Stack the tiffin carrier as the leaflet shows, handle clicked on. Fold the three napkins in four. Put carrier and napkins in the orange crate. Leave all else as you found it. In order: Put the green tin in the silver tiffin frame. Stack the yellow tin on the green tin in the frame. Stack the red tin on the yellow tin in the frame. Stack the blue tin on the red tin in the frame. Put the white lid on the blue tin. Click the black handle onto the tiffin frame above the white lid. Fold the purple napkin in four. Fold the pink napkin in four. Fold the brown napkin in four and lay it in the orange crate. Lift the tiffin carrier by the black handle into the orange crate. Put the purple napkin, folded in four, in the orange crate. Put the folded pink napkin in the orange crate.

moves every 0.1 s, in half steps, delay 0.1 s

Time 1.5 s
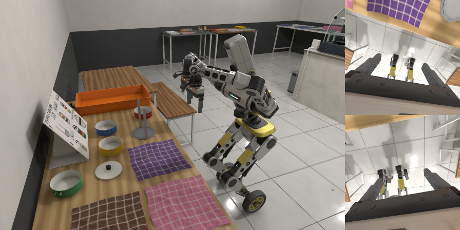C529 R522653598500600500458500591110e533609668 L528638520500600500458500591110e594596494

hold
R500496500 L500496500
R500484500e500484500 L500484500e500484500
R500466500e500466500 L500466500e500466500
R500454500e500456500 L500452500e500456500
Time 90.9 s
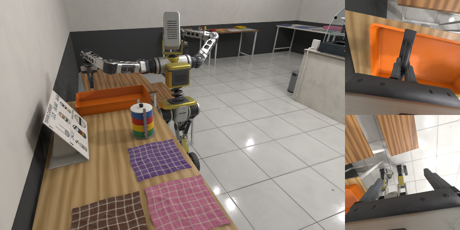C529 R516628766500600500593500537110e586585751 L341650651499600499595501530010e394606604

L561476569502496499500e487492517
L561476569502496499500e488482519
L561476569e485478525
L561474569501498497500e482476529
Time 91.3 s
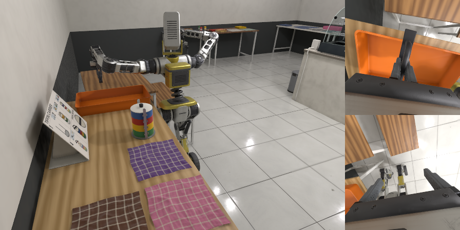C529 R516628766500600500593500537110e586585751 L355644668499600500594501533010e392604607

L562474568500496500500e482470536
L562476568500496500500e481470539
L561476569e479472544
L560476567502498499500e484462548
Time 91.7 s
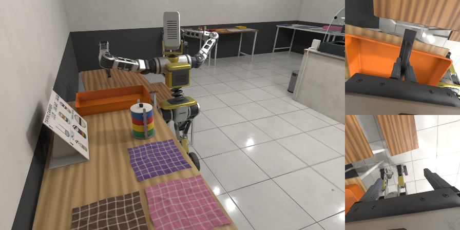C529 R516628766500600500593500537110e586585751 L369639683499600499594501535010e388598615

L560476567502496499500e489454553
L555476563e492456551
L545480555502498499500e499460547
L534484543
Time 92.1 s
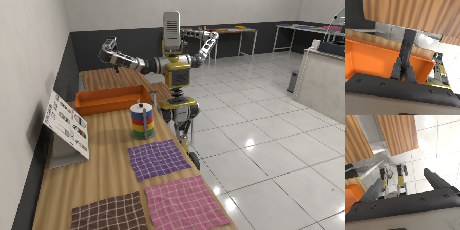C529 R516628766500600500593500537110e586585751 L381634697500600499593501537010e385589626

L524488530
L514492517
hold
hold
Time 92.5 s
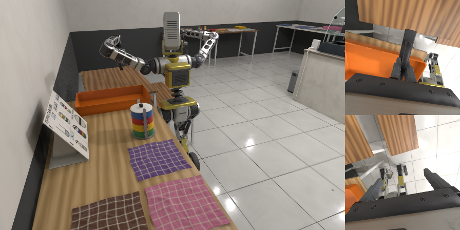C529 R516628766500600500593500537110e586585751 L387631703500600500593500537010e386583632

hold
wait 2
L499500498
hold
hold
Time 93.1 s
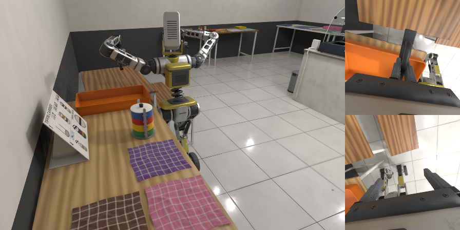C529 R516628766500600500593500537110e586585751 L387631703500600500593500537010e386583632

hold
B497500500
B492500500
L500500500500498500500 B486500500
B480500500
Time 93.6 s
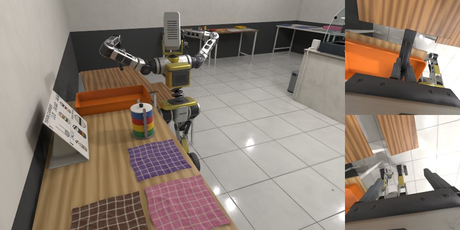C529 R517628764500600500593500537110e586585750 L387631701500600500593500537010e386583630

B473500500
L501498497 B466500500
B460500500
B455500500
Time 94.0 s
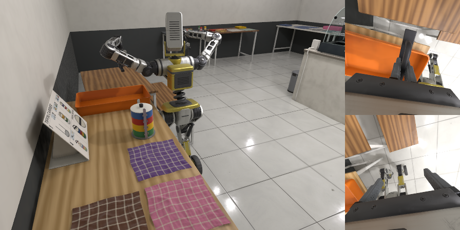C529 R521628753500600500593500537110e590585740 L392631690500600500593500538010e390583620

B450500500
B445500500
B441500500
B437500499
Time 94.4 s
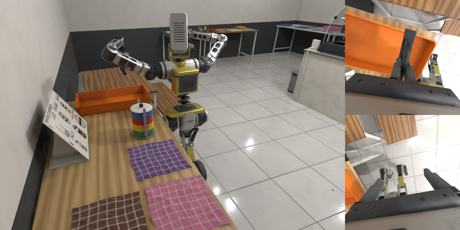C529 R530628732500600500593500537110e598585720 L400631670500600500593500538010e398583601

B434500499
B431500500
B429500500
B427500500
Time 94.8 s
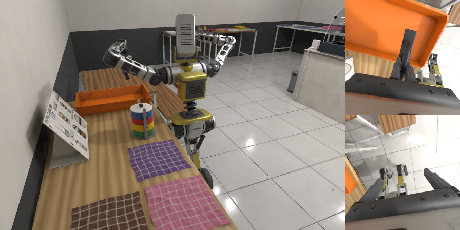C529 R540628705500600500593500537110e609585694 L411631643500600500593500538010e408583575

B426500500
B425500500
B426500500
B427500500
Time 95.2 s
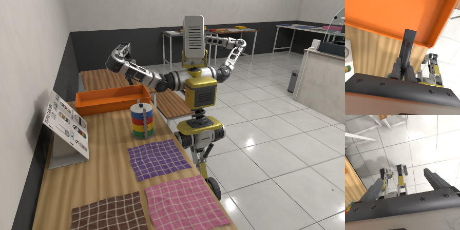C529 R552628676500600500593500537110e620585665 L422631614500600500593500538010e420583546

B428500500
B429500499
B432500499
B436500500
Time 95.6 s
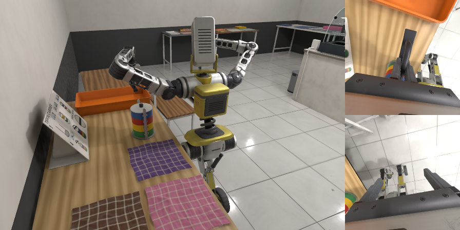C529 R563628647500600500593500536110e632585636 L434631585500600500593500538010e431583517

B439500500
B443500500
B448500500
B453500500
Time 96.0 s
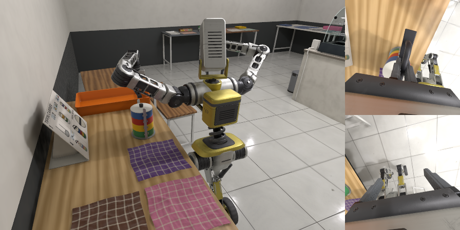C529 R573628623500600500593500536110e641585611 L443631561500600500593500538010e441583492

B459500500
B464500500
B470500500
B477500500
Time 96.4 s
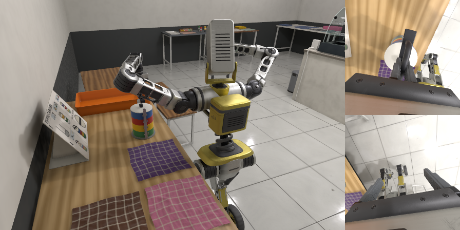C529 R579628608500600500593500536110e648585594 L449631546500600500593500538010e448583475

B484500500
B490500500
hold
hold
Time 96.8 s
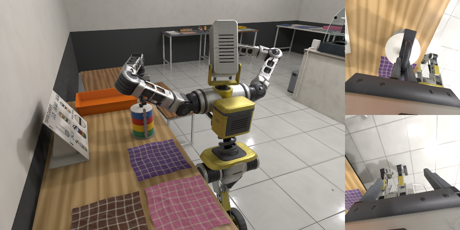C529 R581628602500600500593500536110e651585587 L452631540500600500593500538010e450583468

hold
hold
hold
L500502500
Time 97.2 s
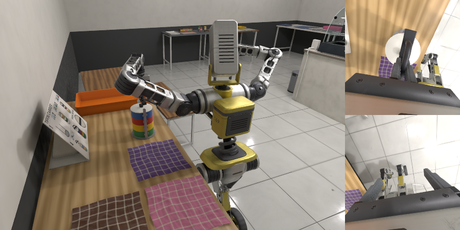C529 R581628602500600500593500536110e651585587 L452631540500600500593500538010e450583468

L501506502
L501512502
L499514503
L498514501
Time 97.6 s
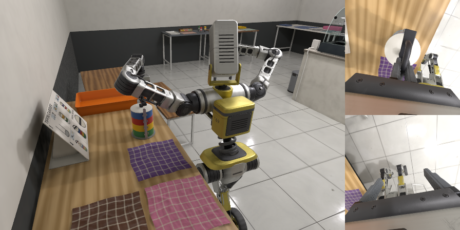C529 R581628602500600500593500536110e651585587 L452633540500600500593500538010e450583468

L500514500
L500514500
L500516500
L500516500
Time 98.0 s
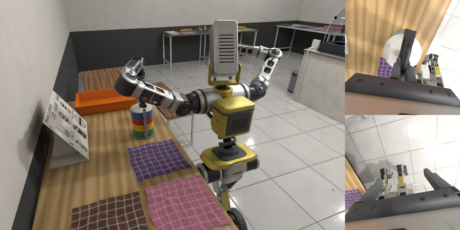C529 R581628602500600500593500536110e651585587 L451636540500600500593500538010e449585468

L500514500
L500510500
L500508500
hold
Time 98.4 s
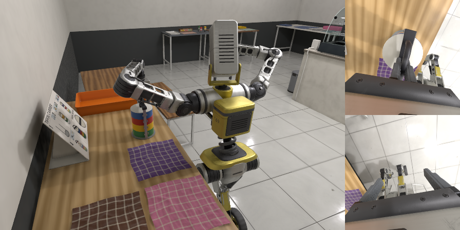C529 R581628602500600500593500536110e651585587 L451639540500600500593500538010e448586468

L500502500
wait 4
L501500502
hold
hold
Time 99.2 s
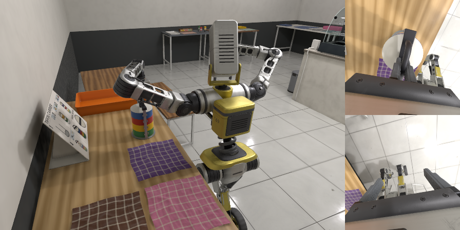C529 R581628602500600500593500536110e651585587 L452640540500600500593500538010e448586468

hold
L500502500
L500506500
L500508500
L500510500
L500512500
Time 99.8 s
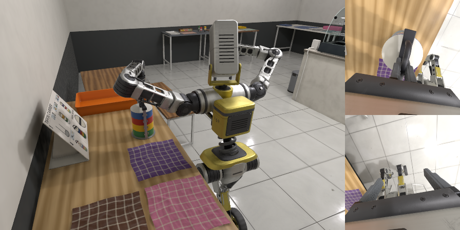C529 R581628602500600500593500536110e651585587 L452640541500600500593500538010e448586469

L500516500
L500518500
L500522500
L500524500
L500524500
L500526500
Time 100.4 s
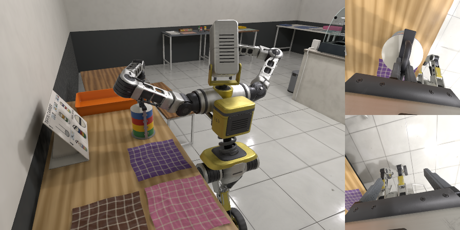C529 R581628602500600500593500536110e651585587 L452640541499600500593500538010e448586468

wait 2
L500518500
L500510500
L500502500
L500496500
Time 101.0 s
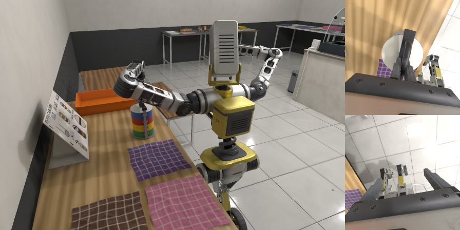C529 R581628602500600500593500536110e651585587 L451640541499600501593500538010e448587468

L500490500
L500486500
L502480499
L502478499
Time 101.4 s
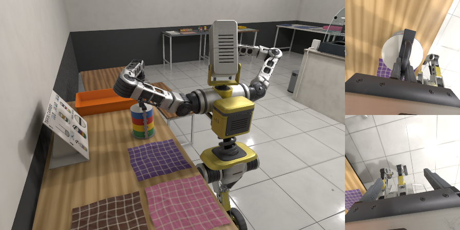C529 R581628602500600500593500536110e651585587 L451639541501600499593500538010e448586469

hold
hold
hold
hold
L499486503
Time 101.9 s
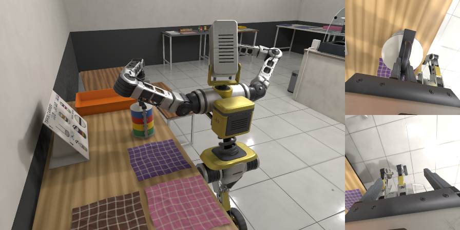C529 R581628602500600500593500536110e651585587 L451638540500600500593500538010e449586469

L498480508
L496474514
L495466519
L488472530
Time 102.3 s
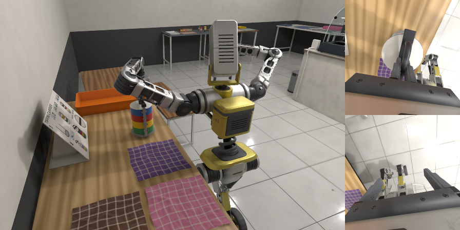C529 R581628602500600500593500536110e651585587 L451635543501600500593500538010e449584470

L485482541
L482492552
L480492558
L480492560
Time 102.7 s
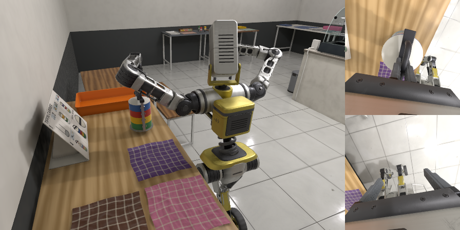C529 R581628602500600500593500536110e651585587 L447633552500600499593500538010e450578479

L480492560
L480492560
L480492560
L479492559e498504561
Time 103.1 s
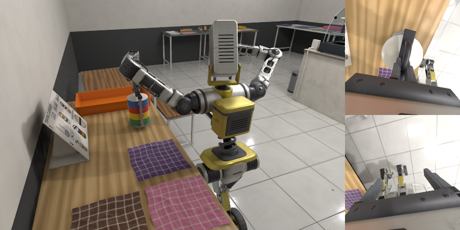C529 R581628602500600500593500536110e651585587 L443633563501600499593500538010e451575492

L479492559e496514560
L479492559e496520560
L479492559e500518560
L483494554e500518556
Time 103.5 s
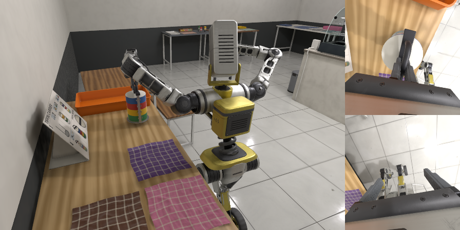C529 R581628602500600500593500536110e651585587 L437633578501600499593500538010e450577505

L485496546e500518548
L489504532
L491510521
L494510513
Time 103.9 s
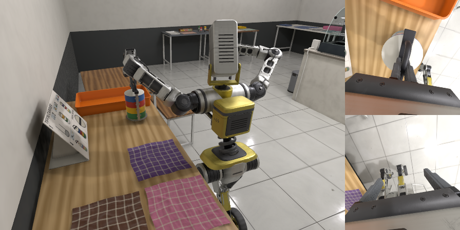C529 R581628602500600500593500536110e651585587 L434635587500600500593500538010e450581516

L498506508
L499504503
L502506499
L501504497
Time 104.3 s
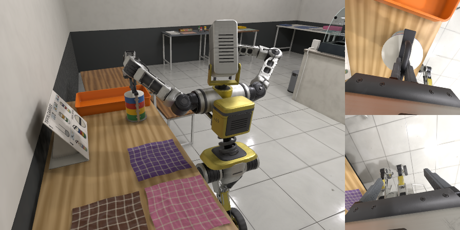C529 R581628602500600500593500536110e651585587 L433638588500600500593500538010e450583518

L502502499
hold
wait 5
L503492498
hold
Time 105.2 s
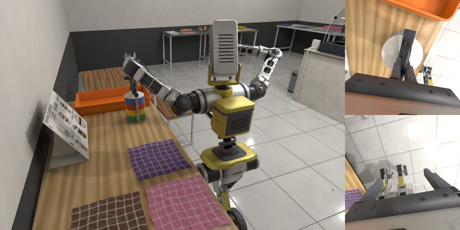C529 R581628602500600500593500536110e651585587 L433640588500600500593500538010e449583518

hold
hold
L502498499500502500529
hold
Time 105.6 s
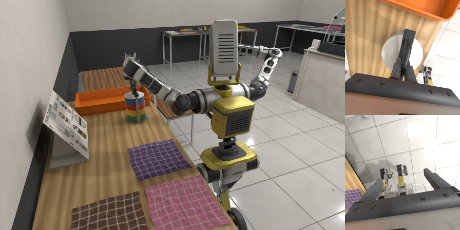C529 R581628602500600500593500536110e651585587 L433640588500600500593500538010e449583518

hold
hold
hold
hold
